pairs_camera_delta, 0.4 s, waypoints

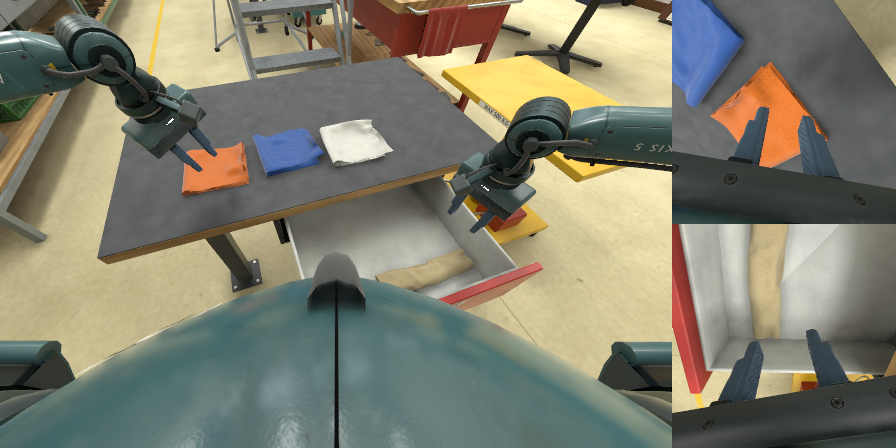R 260 -13 504, -2 54 84, -60 -68 42, 45. L -265 -132 498, 13 38 91, -58 78 -24, 32. Base. Head 0 54. Camera 1224, 0 -58 -81

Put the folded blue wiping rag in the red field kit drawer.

R: position x=+28 y=-33 z=-7 rotation rx=+2.8 ry=-6.0 rz=-9.1 grip=-1 | L: position x=+32 y=-25 z=+38 rotation rx=+2.5 ry=-0.2 rz=+13.5 grip=+3 | base forward=+0 left=+0 turn_left=-0.1
